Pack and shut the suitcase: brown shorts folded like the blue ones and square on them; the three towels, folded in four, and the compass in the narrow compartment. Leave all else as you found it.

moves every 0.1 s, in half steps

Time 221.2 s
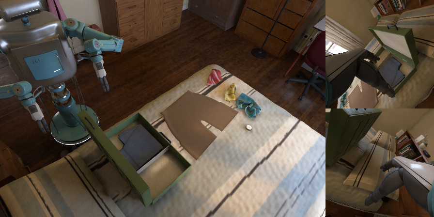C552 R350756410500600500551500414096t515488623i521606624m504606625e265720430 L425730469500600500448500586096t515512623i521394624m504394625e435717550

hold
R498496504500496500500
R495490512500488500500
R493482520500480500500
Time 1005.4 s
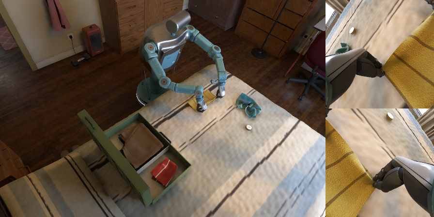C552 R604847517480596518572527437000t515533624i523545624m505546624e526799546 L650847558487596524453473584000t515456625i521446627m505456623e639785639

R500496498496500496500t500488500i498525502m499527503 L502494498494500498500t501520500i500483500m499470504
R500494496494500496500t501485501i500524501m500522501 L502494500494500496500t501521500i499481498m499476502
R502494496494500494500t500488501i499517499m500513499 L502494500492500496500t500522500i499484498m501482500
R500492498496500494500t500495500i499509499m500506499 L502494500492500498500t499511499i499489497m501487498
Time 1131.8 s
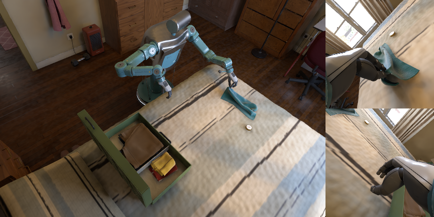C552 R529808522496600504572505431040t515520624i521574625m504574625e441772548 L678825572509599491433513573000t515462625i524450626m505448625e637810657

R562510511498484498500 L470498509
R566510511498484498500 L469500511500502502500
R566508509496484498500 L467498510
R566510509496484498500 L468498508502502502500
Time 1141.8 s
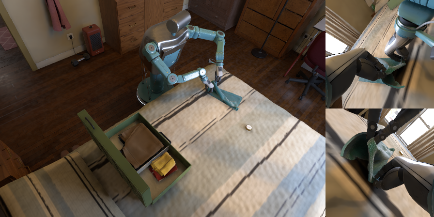C552 R632850576505600497581494441005t515536625i521557626m504554626e541808566 L649828591501600495485505599000t515462625i524450626m505449624e656778689

Rt501509497i499491497m500496498
Rt501516494i499486495m500493496
Rt502521492i498483494m500491496
hold
R498508500
R498508500
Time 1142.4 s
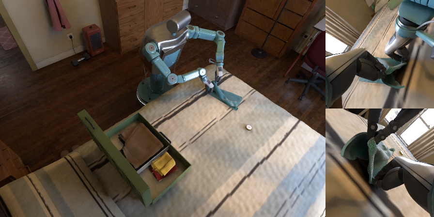C552 R632850576505600497581494441001t515537624i520554626m503553625e541808566 L649828591501600495485505599000t515462625i524450626m505449624e656778689

hold
hold
hold
hold
R498506500
hold
hold
hold
hold
R496508500
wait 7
R492500496
R486494493e493490482
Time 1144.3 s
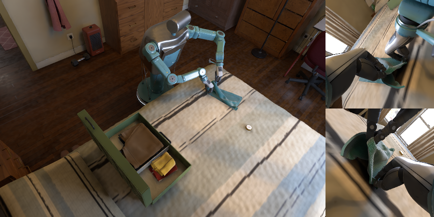C552 R632850576505600497581495441001t514537625i520554626m503552625e541808566 L649828591501600495485505599000t515462625i524450626m505449624e656778689

R481486489500502502500e491480472
R479478485m501494497e489482471
R479476485e485490477
R479476485500502500500e485494479
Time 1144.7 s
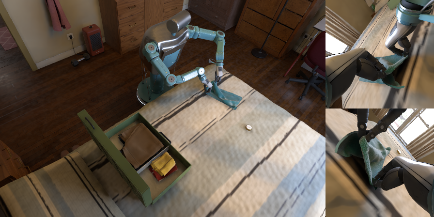C552 R627845573504600497580495441001t514537625i520554626m504552625e538805560 L649828591501600495485505599000t515462625i524450626m505449624e656778689

R477474485
R477474487500502502500
R481480487500502502500
R486486491
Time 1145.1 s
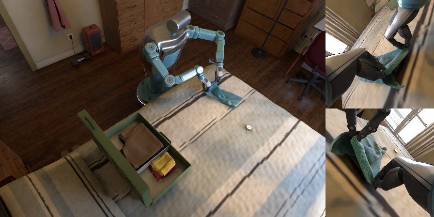C552 R623840570504600497579495439001t514537624i520554626m504552625e535804556 L649828591501600495485505599000t515462625i524450626m505449624e656778689

R492494494
R498498498
hold
R500500500
R498500498 L500500500
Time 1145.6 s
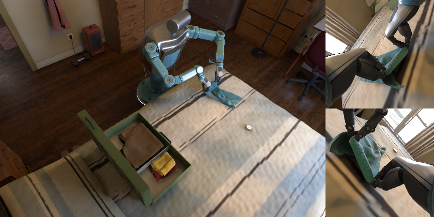C552 R622840570504600497579495439001t514537624i520554626m504552625e534804555 L649828591501600495484505599000t516462625i524450626m505449624e656778689

R494502496500502500500 L494506496
R488502491 L488512491500502500500
R481502485500502500500 L483520485500504500500
R475502479500504500500 L479524481500504500500e499506476
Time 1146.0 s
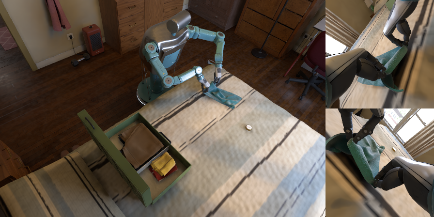C552 R619840567504600497578495438001t514537624i520553626m504552625e532804554 L646831588501600495486505599000t515462625i524450626m505449624e656779687

R473504479 L475522479502504500500
R471504479500502500500 L471518479502504500500
R469504478500502502500 L469516478500504500500
R467502478 L469514478500504500500
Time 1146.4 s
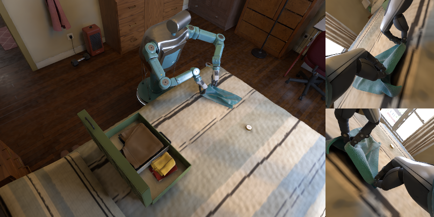C552 R613840562503600497577495436001t514537624i520553626m504552625e526805551 L640835584501600496489505599000t515462625i524450626m505449624e656781681

R467504478502502502500 L467512478
R467504476e467498480 L467510478502502500500
R467504476e467496480 L467510478
R467502478e467498482 L467510478502500500500
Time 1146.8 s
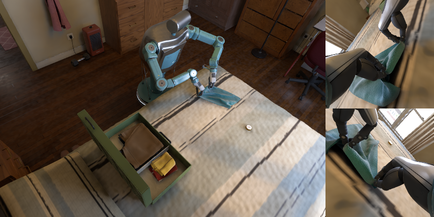C552 R607841558503600497577496436001t514537624i520553626m504552625e519805547 L634837580501600497490504599000t516462625i524450626m505449624e655784675

R467504480502502502500e467500486 L465512480502496500500
R465504480e467500486 L465512480500494500500
R465504480 L465512482500492500500
R465504480502502502500 L465512482502492500500
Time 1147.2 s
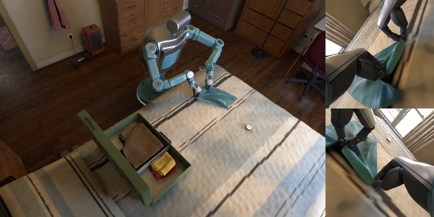C552 R598842554502600498576497435001t514537624i520553626m504552625e512805544 L625840575501600498485502599000t515462625i524450626m505449624e653787668

R465504480 L467510480502492500500
R465504480 L467512482502490500500
R467504480 L465512482500488500500
R467504480502500502500 L465512482500484500500
